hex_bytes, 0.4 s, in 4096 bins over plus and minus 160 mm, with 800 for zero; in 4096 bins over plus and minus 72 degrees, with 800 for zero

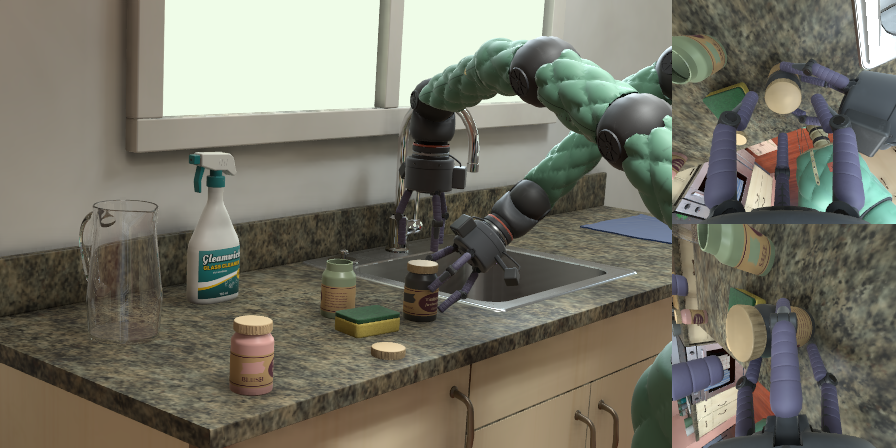R 188 461 1912, -71 64 -28, -1 38 92, 68. L 172 372 1905, 0 100 0, 67 0 74, 68. Camera 511, 1 18 98, 100 -5 0

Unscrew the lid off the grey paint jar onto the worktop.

8008008008008008006D58007FC938800800800547
